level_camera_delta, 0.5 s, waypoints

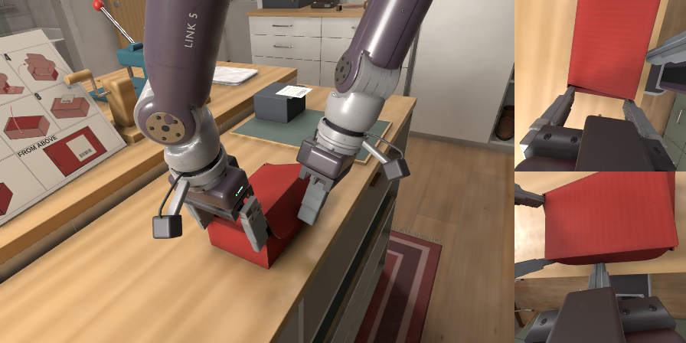R 57 344 412, -32 94 -6, 50 22 84, 0. L -64 336 378, 15 96 23, 84 0 -54, 90. Base. Camera 407, -4 53 84, 100 7 0

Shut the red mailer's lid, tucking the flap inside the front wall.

R488484506490498487501 L501513501499501501499 B500500500
